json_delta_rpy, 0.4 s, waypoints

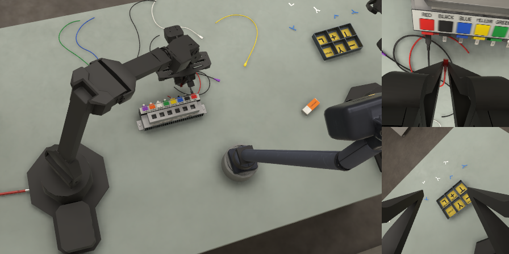R 310 -473 999, 62 1 -78, -43 -83 -35, 66. L 269 109 843, 0 -2 -100, -9 100 -2, 6. Camera -281 384 2057, 31 -21 -93, -25 -96 13

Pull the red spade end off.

{"left": {"position": {"x": -1.0, "y": 33.5, "z": -4.6}, "rotation": {"roll": -1.5, "pitch": -0.4, "yaw": -1.1}, "grip": 0.03}}
